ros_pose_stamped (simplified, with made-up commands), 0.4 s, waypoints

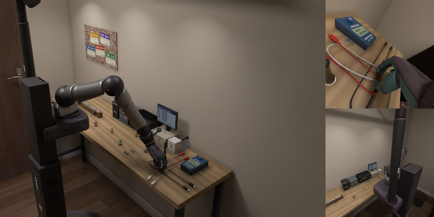R 391 -414 23, 5 -1 -100, 8 -100 2, 27, tips 15 26 124, 23 68 126, 7 68 125, -10 40 66, -22 40 58. Base. Camera -537 -1418 969, 62 67 -40, 74 -67 4
pose: {position: {x: 0.3911, y: -0.4144, z: 0.0231}, orientation: {x: 0.999, y: 0.042, z: 0.026, w: 0.007}}
gripper: {position: 0.0270}
thumb: {thumb_x: 0.0153, thumb_y: 0.0257, thumb_z: 0.1242}
index: {index_x: 0.0233, index_y: 0.0678, index_z: 0.1257}
middle: {middle_x: 0.0066, middle_y: 0.0677, middle_z: 0.1253}
ring: {ring_x: -0.0102, ring_y: 0.0402, ring_z: 0.0659}
little: {little_x: -0.0218, little_y: 0.0397, little_z: 0.0583}
base: {forward: 0.0000, left: 0.0000, turn_left: 0.000}

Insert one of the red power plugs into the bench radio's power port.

pose: {position: {x: 0.3953, y: -0.4147, z: 0.0440}, orientation: {x: 0.999, y: 0.038, z: 0.027, w: 0.010}}
gripper: {position: 0.0267}
thumb: {thumb_x: 0.0153, thumb_y: 0.0258, thumb_z: 0.1242}
index: {index_x: 0.0232, index_y: 0.0677, index_z: 0.1257}
middle: {middle_x: 0.0065, middle_y: 0.0675, middle_z: 0.1252}
ring: {ring_x: -0.0104, ring_y: 0.0404, ring_z: 0.0654}
little: {little_x: -0.0211, little_y: 0.0392, little_z: 0.0594}
